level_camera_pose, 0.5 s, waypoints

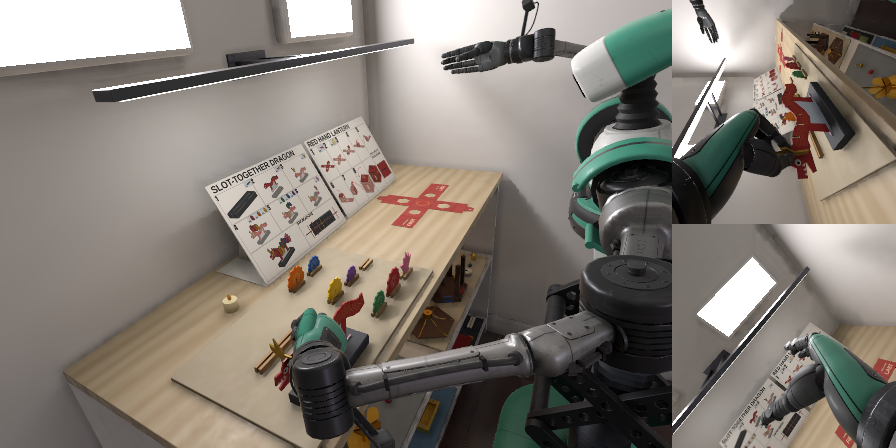R 313 88 1171, -99 14 -8, -7 2 100, 96, tips 15 -12 123, 21 106 124, 4 106 125, -13 107 122, -28 104 102. L -98 437 454, -61 64 47, -51 13 -85, 0, tips 15 -36 125, 16 -53 126, 7 -44 65, -10 -42 57, -22 -41 52. Base. Camera 580, -4 43 90, 100 10 0
R578522543401514492493502600096t500500500i500500500m500500500r500500500l500500500 L476609363439564547449513415000t500500500i500500500m500500500r500500500l500500500 B500500500

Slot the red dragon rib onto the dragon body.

L479604363439564547449513415012t501508500i498487500m500501505r500501504l500501504
